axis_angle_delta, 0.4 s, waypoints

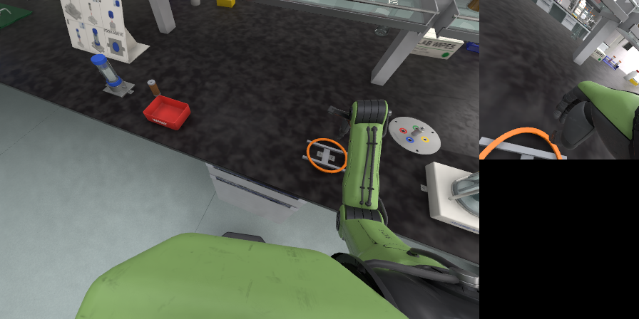R 579 -320 884, -2 -3 -100, 87 -50 0, 22, tips 15 29 124, 23 65 125, 6 66 125, -10 40 66. Base. Camera 115 9 1424, 48 6 -87, 13 -99 0

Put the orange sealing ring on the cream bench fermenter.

position: 0.2 0.5 -6.5; rotation: 0.04 0.08 1.00 3.3; gripper: 2.1; thumb: 0.0 0.0 0.0; index: 0.0 0.0 0.0; middle: 0.0 0.0 0.0; ring: 0.0 0.0 0.0
base: 0.0 0.0 0.0
